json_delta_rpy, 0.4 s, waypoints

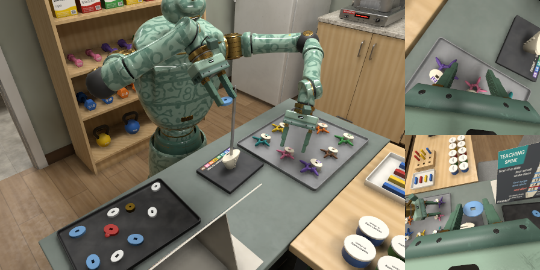R 612 -45 1096, 66 25 -71, 36 -93 1, 45. L 618 233 840, 33 -43 -84, -80 -60 0, 65. Base. Camera 1271 -403 1503, -75 32 -58, 40 92 -1

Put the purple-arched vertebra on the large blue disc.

{"right": {"position": {"x": -34.7, "y": 68.4, "z": 31.0}, "rotation": {"roll": -0.3, "pitch": 1.9, "yaw": 0.8}, "grip": 0.32}, "left": {"position": {"x": 47.4, "y": 78.5, "z": 0.9}, "rotation": {"roll": -7.0, "pitch": -5.1, "yaw": -27.0}}, "base": {"forward": 0.0, "left": 0.1, "turn_left": 0.0}}
